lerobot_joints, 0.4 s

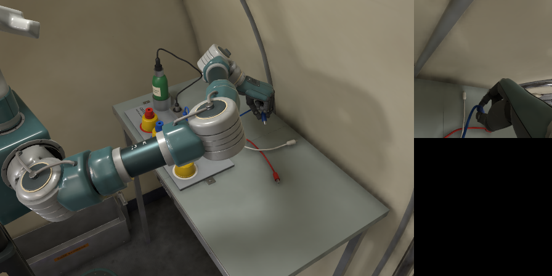R joints 108 30 -109 86 -122 95 -82, 666 -186 125, 9 -23 -97, 68 -70 23, 2, tips 13 35 124, 16 58 126, 6 45 63, -10 43 56, -20 38 54. Torso joints 630. Base. Camera -13 -707 794, 49 56 -67, 75 -66 0
{"j1.pos": 108.3, "j2.pos": 29.5, "j3.pos": -109.3, "j4.pos": 85.6, "j5.pos": -122.3, "j6.pos": 94.7, "j7.pos": -81.7, "grip.pos": 2, "thumb_x.pos": 13.4, "thumb_y.pos": 34.8, "thumb_z.pos": 124.1, "index_x.pos": 16.3, "index_y.pos": 57.9, "index_z.pos": 125.7, "middle_x.pos": 6.5, "middle_y.pos": 45.2, "middle_z.pos": 63.0, "ring_x.pos": -9.9, "ring_y.pos": 43.3, "ring_z.pos": 56.1, "little_x.pos": -20.2, "little_y.pos": 38.5, "little_z.pos": 53.7, "t1.pos": 629.6, "forward.pos": 0.0, "left.pos": 0.0, "turn_left.pos": 0.0}

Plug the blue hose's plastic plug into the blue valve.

{"j1.pos": 106.2, "j2.pos": 23.2, "j3.pos": -105.0, "j4.pos": 78.6, "j5.pos": -119.1, "j6.pos": 100.3, "j7.pos": -65.9, "grip.pos": 0, "thumb_x.pos": 17.0, "thumb_y.pos": 49.9, "thumb_z.pos": 119.1, "index_x.pos": 18.7, "index_y.pos": 43.0, "index_z.pos": 119.8, "middle_x.pos": 6.4, "middle_y.pos": 45.3, "middle_z.pos": 63.0, "ring_x.pos": -10.0, "ring_y.pos": 43.4, "ring_z.pos": 55.6, "little_x.pos": -19.5, "little_y.pos": 38.5, "little_z.pos": 54.0, "t1.pos": 629.6, "forward.pos": 0.0, "left.pos": 0.0, "turn_left.pos": 0.0}
